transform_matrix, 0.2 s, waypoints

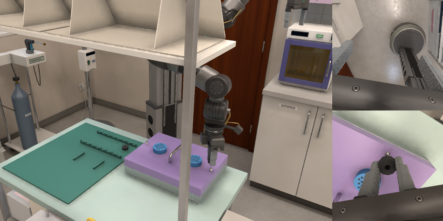R 644 -300 118, 0 0 -100, 90 -44 0, 26. L 400 411 511, 0 0 -100, 0 -100 0, 110. Base. Camera 1314 -957 760, -75 50 -43, 55 83 1
right matrix: 0.444 0.896 0.002 0.644 0.896 -0.444 0.003 -0.300 0.003 0.001 -1.000 0.118; gripper: 0.026
left matrix: 1.000 0.001 0.000 0.400 0.001 -1.000 0.000 0.411 0.000 0.000 -1.000 0.511; gripper: 0.110
base: 0.000 0.000 0.000

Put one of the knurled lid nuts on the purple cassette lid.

right matrix: 0.446 0.895 0.004 0.643 0.895 -0.446 0.002 -0.297 0.004 0.003 -1.000 0.110; gripper: 0.018
left matrix: 1.000 0.001 0.000 0.399 0.001 -1.000 0.000 0.412 0.000 0.000 -1.000 0.511
